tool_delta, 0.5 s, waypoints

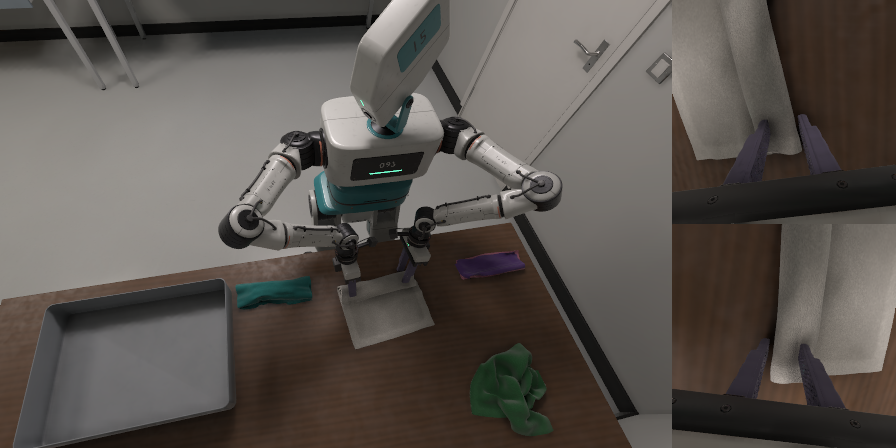R 118 1066 389, 16 96 -22, 20 -25 -95, 41. L 303 1064 440, -6 96 -28, -19 26 95, 40. Base. Camera 1888, 5 86 51, 100 -6 0

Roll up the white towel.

R499500501489499499480 L497503502510499501481 B500500500
